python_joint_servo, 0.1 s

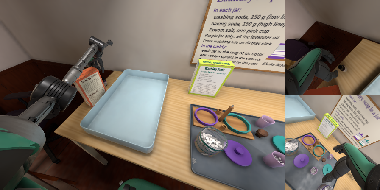R joints 11 64 36 122 81 -99 5, 398 -391 290, 0 0 -100, 97 26 0, 96, tips 16 -12 123, 21 106 124, 4 106 125, -13 107 122, -28 104 102. L joints 72 37 -33 48 14 -88 67, 649 522 140, 3 -3 -100, -27 -96 2, 34, tips 15 -23 124, 24 -71 125, 6 -72 125, -10 -40 66, -21 -39 60. Torso joints 241. Base. Head 18 37. Camera 138 27 497, 68 25 -69, 31 -95 -4
right.servo_j([0.193, 1.125, 0.630, 2.124, 1.415, -1.735, 0.088])
right.gripper.move(0.096)
right.move_thumb(0.016, -0.012, 0.123)
right.move_index(0.021, 0.106, 0.124)
right.move_middle(0.004, 0.106, 0.125)
right.move_ring(-0.013, 0.107, 0.122)
right.move_little(-0.028, 0.104, 0.102)
left.servo_j([1.265, 0.639, -0.572, 0.830, 0.239, -1.532, 1.168])
left.gripper.move(0.034)
left.move_thumb(0.015, -0.023, 0.124)
left.move_index(0.024, -0.071, 0.125)
left.move_middle(0.006, -0.072, 0.125)
left.move_ring(-0.010, -0.040, 0.066)
left.move_little(-0.021, -0.039, 0.060)
torso.move(0.241)
base.move(0.000, 0.000, 0.000)
head.move(0.313, 0.644)

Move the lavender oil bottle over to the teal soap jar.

right.servo_j([0.192, 1.125, 0.630, 2.124, 1.416, -1.736, 0.087])
right.move_thumb(0.015, -0.013, 0.123)
left.servo_j([1.316, 0.603, -0.601, 0.704, 0.199, -1.497, 1.152])
left.move_thumb(0.015, -0.022, 0.124)
left.move_index(0.024, -0.072, 0.125)
left.move_little(-0.021, -0.040, 0.060)
